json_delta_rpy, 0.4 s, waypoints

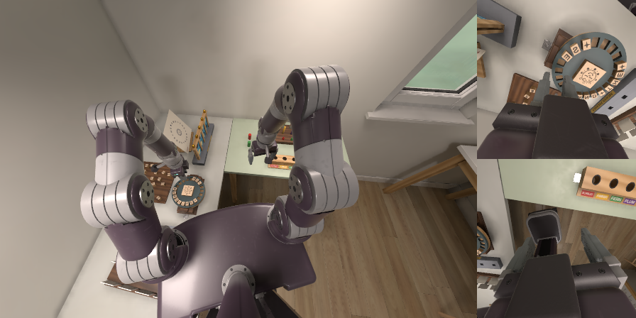R 358 -208 1008, 0 0 -100, 0 -100 0, 94. L 409 174 912, 0 0 -100, -100 5 0, 27. Base. Camera 9 -16 1647, 50 -12 -86, -23 -97 0

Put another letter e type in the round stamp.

{"right": {"position": {"x": -0.1, "y": 0.0, "z": 0.0}, "rotation": {"roll": 0.0, "pitch": -0.1, "yaw": 0.0}}, "left": {"position": {"x": 15.0, "y": 43.7, "z": 2.5}, "rotation": {"roll": -0.1, "pitch": 0.1, "yaw": 35.3}}, "base": {"forward": 0.0, "left": 0.1, "turn_left": 0.0}}
